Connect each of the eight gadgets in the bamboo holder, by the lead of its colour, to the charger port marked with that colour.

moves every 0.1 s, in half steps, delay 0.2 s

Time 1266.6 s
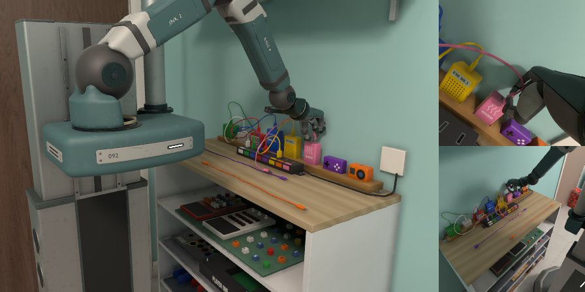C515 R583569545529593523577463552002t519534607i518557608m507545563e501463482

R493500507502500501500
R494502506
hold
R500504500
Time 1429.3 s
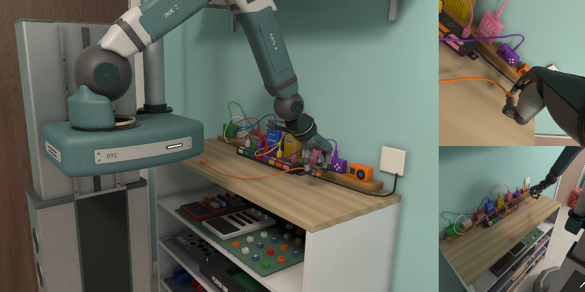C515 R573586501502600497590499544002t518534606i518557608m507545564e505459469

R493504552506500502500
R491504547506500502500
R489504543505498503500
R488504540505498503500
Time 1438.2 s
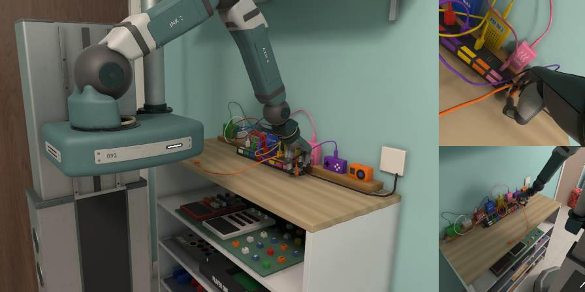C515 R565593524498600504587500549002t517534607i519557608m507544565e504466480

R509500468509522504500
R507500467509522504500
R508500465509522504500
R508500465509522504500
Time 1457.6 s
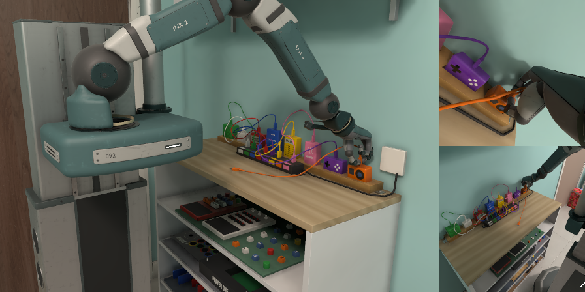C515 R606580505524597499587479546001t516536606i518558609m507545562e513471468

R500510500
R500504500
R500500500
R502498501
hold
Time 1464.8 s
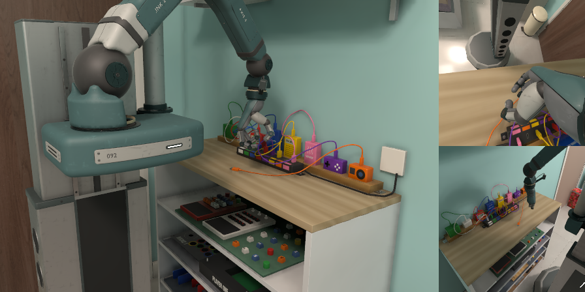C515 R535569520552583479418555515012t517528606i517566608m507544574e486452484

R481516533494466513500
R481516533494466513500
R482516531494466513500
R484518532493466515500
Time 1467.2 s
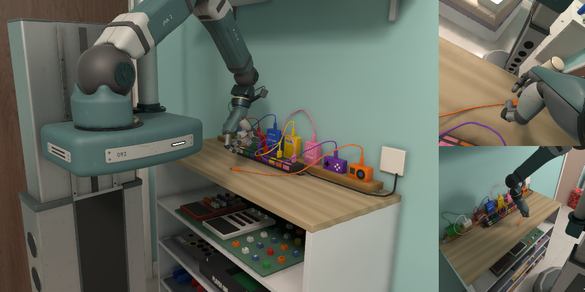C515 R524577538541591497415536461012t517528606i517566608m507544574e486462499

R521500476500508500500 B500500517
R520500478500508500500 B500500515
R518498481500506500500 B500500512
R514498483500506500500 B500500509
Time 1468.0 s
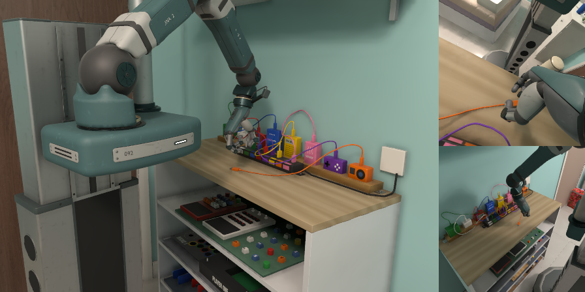C515 R526577536541591496414536463012t517528606i517566608m507544574e488462498

R503500494500502500500
hold
R500498500
hold
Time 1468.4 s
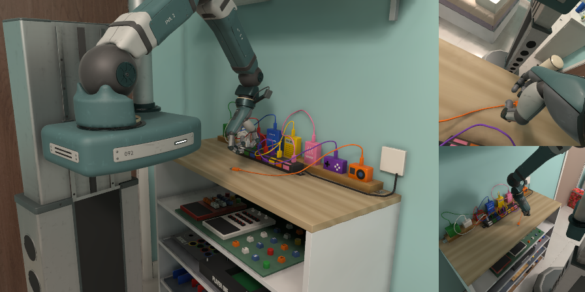C515 R527577535541591495414537465012t517528606i517566608m507544574e488461497

hold
R499500501499498501500
R490506510497488506500
R482512518494478511500
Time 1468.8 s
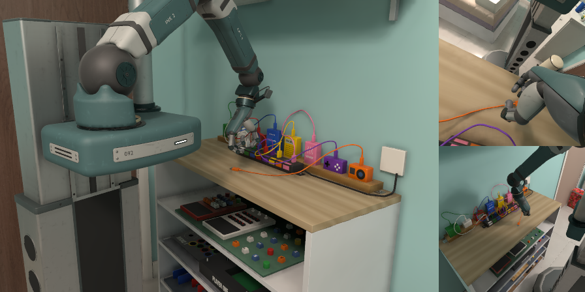C515 R527577535540591495414536464012t517528606i517566608m507544574e488462498

R479516521492474514500
R479516521493474516500
R476516521493474516500
R476516521493474516500
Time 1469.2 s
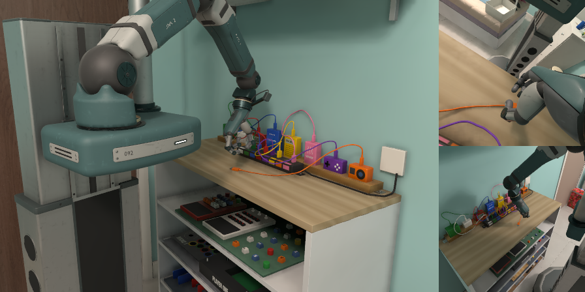C515 R523580539532595497419526448012t517528606i517566608m507544574e488467503

R479516521493474516500
R479516521494476517500
R479514521494476517500
R479514521494478517500
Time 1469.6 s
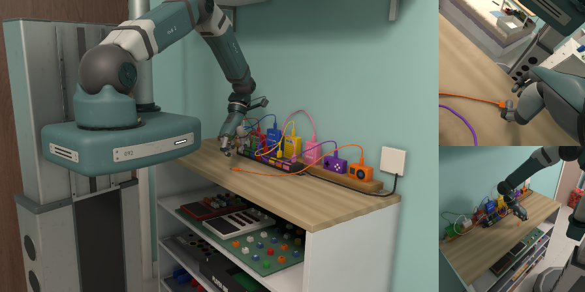C515 R517584544520598497428513432012t517528606i517566608m507544574e487475508

R487510513496486510500
R496504504
hold
R500498500500500500500
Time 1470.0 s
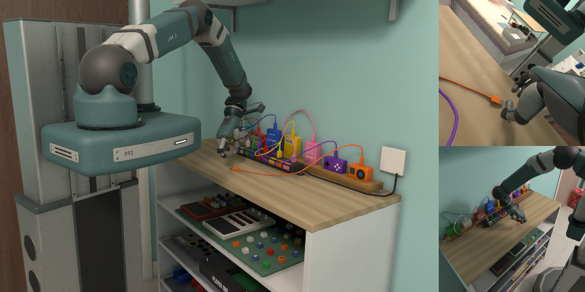C515 R514586547513599496435505424012t517528606i517566608m507544574e487480511

hold
hold
hold
R510518493499500504500
R520538489499498507500
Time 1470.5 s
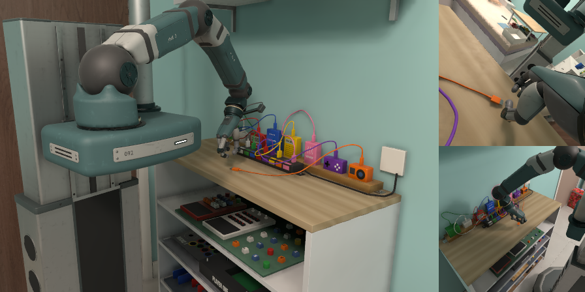C515 R514586547513599496435505424012t517528606i517566608m507544574e487480511

R521544487497498508500
R516536490497500506500
R507526496
R501516499
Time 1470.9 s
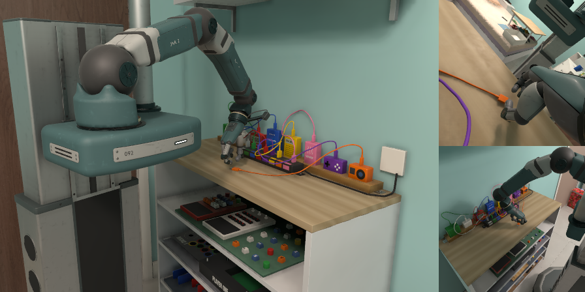C515 R518593545508600494435501424012t517528606i517566608m507544574e491488512

R500512500
R500510500
R500508500
hold
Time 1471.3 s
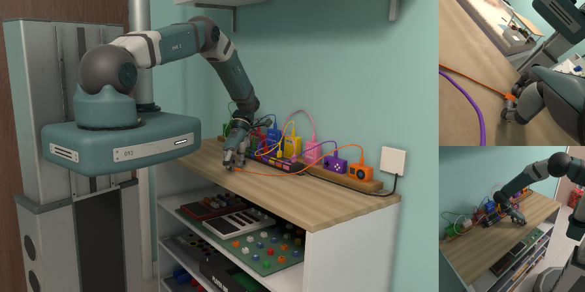C515 R518597544507600494435500424012t517528606i517566608m507544574e491491513

hold
Rt501505500i501495500
hold
Rt500504500i500495500
Rt500502500i501495500
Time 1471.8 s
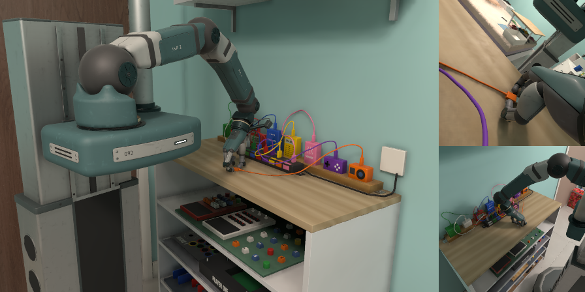C515 R518597544508600494435500424009t518530606i518564608m507544574e491491513

Rt500498500i500499500
Rt500499499i501497499
Rt500503497i500496497m500500497
Rt500506497i501494497
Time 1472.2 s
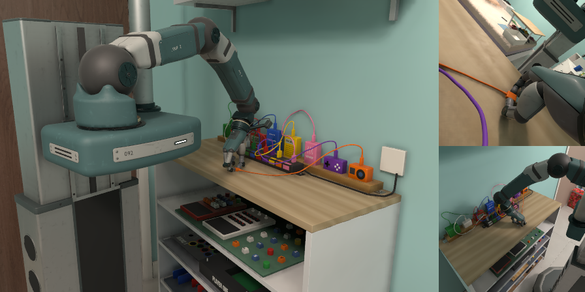C515 R518597544508600494435500424006t518531607i518561608m507544574e491491513

Rm500500497
Rt500506498i501493497m500500497
Rm500500497
Rt500506498m500500497
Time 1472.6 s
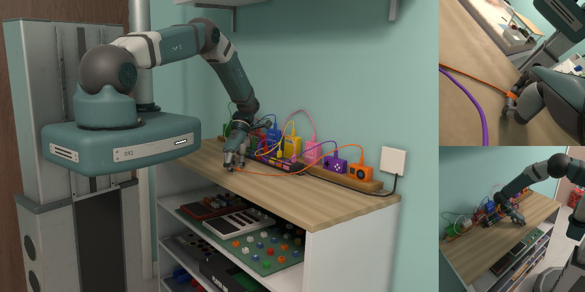C515 R518597544508600494435500424004t518533605i518560608m507544571e491491513

Rm500500497
R500498500
R500492500m500500497
R499484499
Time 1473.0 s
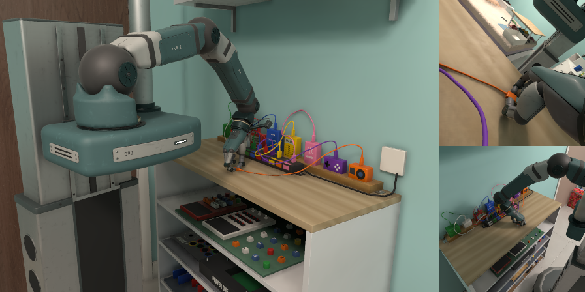C515 R518597544508600494435500424004t518533606i518560608m507544567e491491513

R499480499
R500482500m500501498
R500490500
hold
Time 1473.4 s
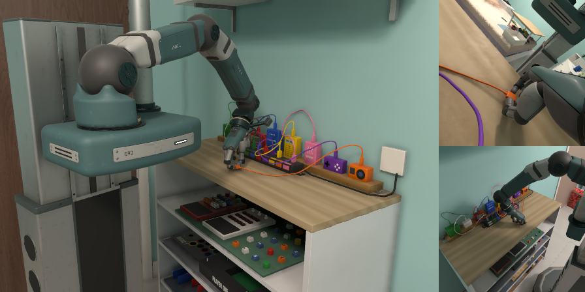C515 R518594544508600494435500424004t518533606i518560608m507544564e491488512

hold
R507492487500512492500
R514484477501526482500
R517482472501532479500
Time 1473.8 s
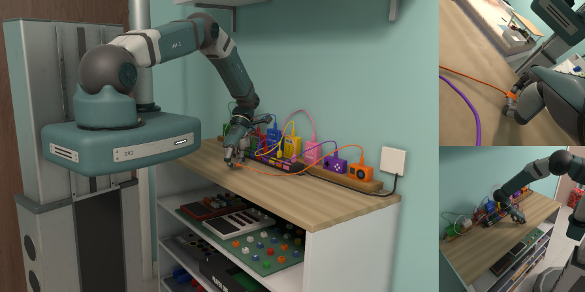C515 R518593544508599494434501425005t518533606i518560608m507545563e491487511

R515482473501532479500
R515484476501532479500
R514488477500532480500
R514490477500532480500
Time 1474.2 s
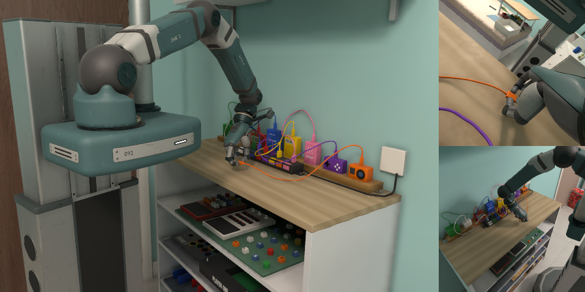C515 R522590538523597491420513442005t518533606i518560608m507545563e492478507

R513490479500534480500
R514492480503534480500
R513494482503532480500
R513494482503534483500
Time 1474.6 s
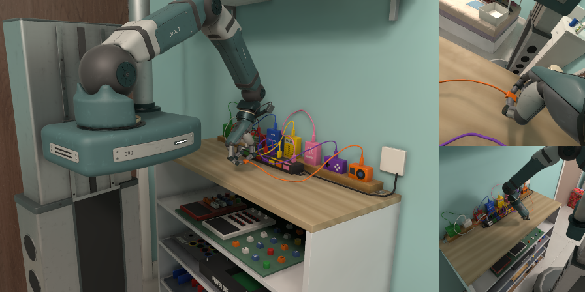C515 R526587533534593485411526463005t518533606i518560608m507545563e492472503

R513496482503534483500
R514496483503534483500
R514496483503534483500
R514496483504534484500
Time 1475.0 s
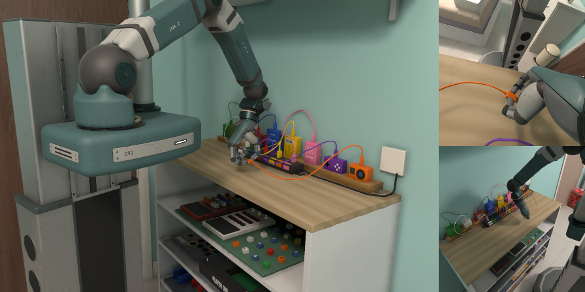C515 R529586529541588477409539487005t518533606i518560608m507545563e493468499

R513496482504534484500
R513496482503536486500
R514496483504536487500
R514498483506534486500
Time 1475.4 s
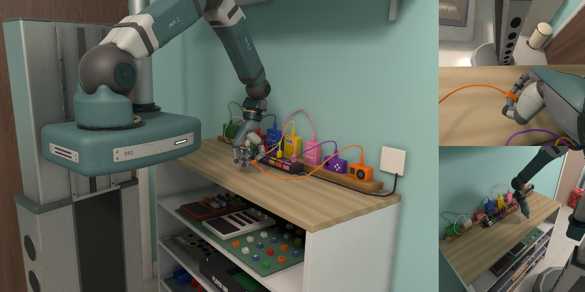C515 R532585525544584468414550511005t518533606i518560608m507545563e494464495

R513496484506536486500
R513496484506536489500
R514498483506536489500
R514498486506536489500
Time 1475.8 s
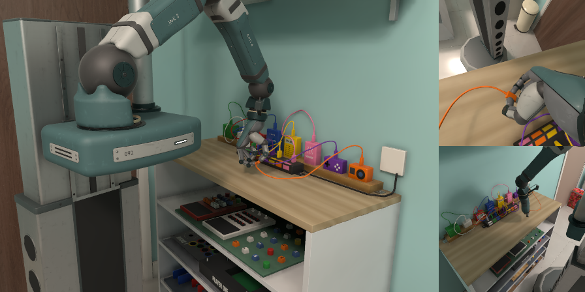C515 R535585521543581460426557535005t518533606i518560608m507545563e494461492

R514496486507536490500
R516496487508536489500
R516498487508536489500
R514498489507536490500
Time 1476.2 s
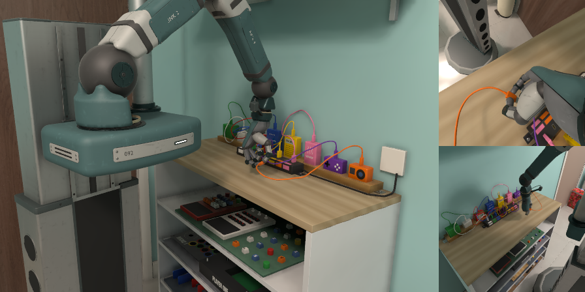C515 R538584518537580452443560556005t518533606i518560608m507545563e495459488

R516498487508536491500
R517498489510534490500
R516498490510534490500
R516500490510536493500
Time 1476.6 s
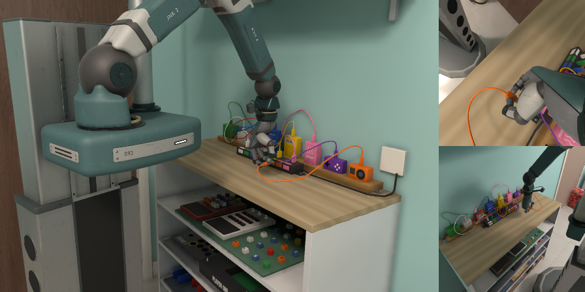C515 R541584515529580448465560572005t518533606i518560608m507545563e496457485

R516500490510536493500
R517500491511536491500
R517498491511536491500
R517498491513536493500
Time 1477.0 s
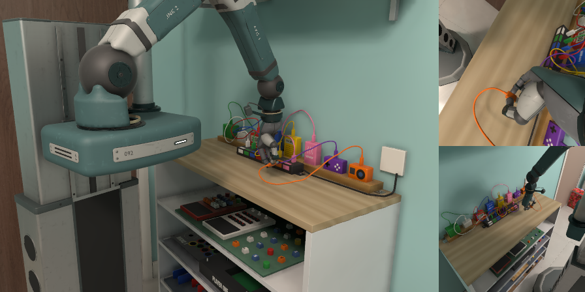C515 R545584513520583447490555583005t518533606i518560608m507545563e496456482

R517500491513536493500
R517500491513534493500
R517500494513534493500
R517500494514534494500
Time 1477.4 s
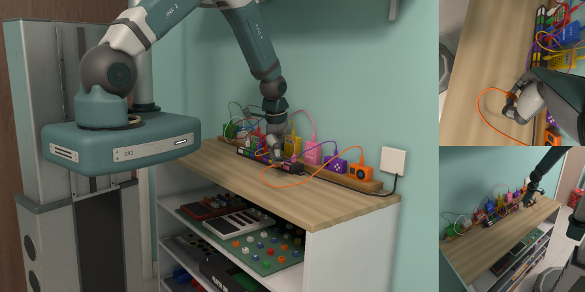C515 R548584512511586451516547587005t518533606i518560608m507545563e497454480

R517500491514536494500
R517500491516536493500
R518500493516534493500
R517500491517534494500
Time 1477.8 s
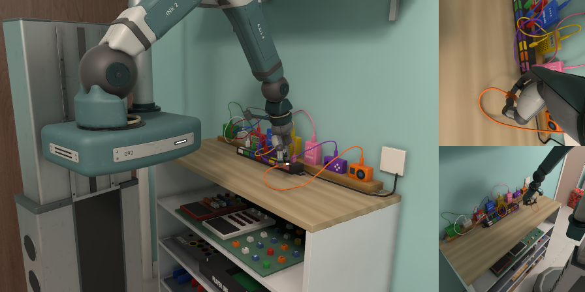C515 R551584511503591459540537584005t518533606i518560608m507545563e498454477

R517502491517534494500
R517500491517534494500
R516500493516530496500
R510500496511518497500
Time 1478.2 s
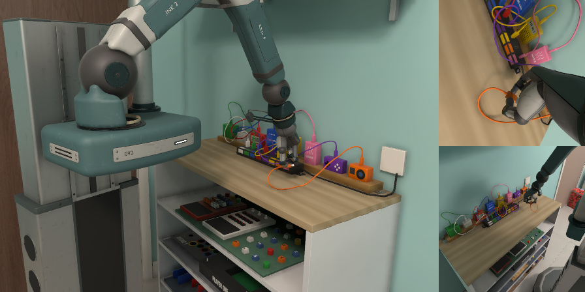C515 R555584510497596471562524574005t518533606i518560608m507545563e499453475

hold
R501500499500502500500
hold
hold
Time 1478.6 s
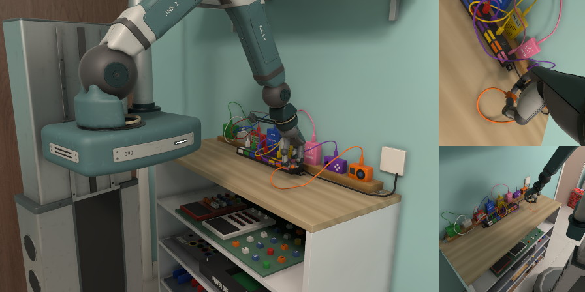C515 R557585509496597477571519568005t518533606i518560608m507545563e499454474

hold
R514502511508512497500
R531504522517526497500
R540506525523532497500
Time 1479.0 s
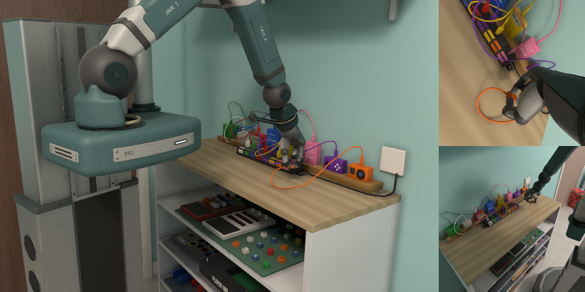C515 R558585510496598480573517566005t518533606i518560608m507545563e500454475

R540506525523530497500
R534506531524528496500
R528506537523524497500
R514506537517516497500
